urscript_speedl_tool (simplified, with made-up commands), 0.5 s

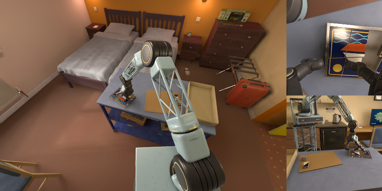R -149 918 709, -3 100 1, -84 -3 54, 48, tips 0 -37 158, 30 125 157, 0 35 161, -30 125 157. Base. Camera 1800, 0 78 63, 100 0 0

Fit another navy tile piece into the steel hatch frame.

speedl(in_tool([-0.151, -0.204, -0.027, 0.01, 0.00, -0.16]), a=5)
rq_move(173)
set_thumb([0.000, 0.000, 0.000])
set_index([0.000, 0.000, 0.000])
set_middle([0.000, 0.000, 0.000])
set_ring([0.000, 0.000, 0.000])
set_base([0.000, 0.000, 0.000])
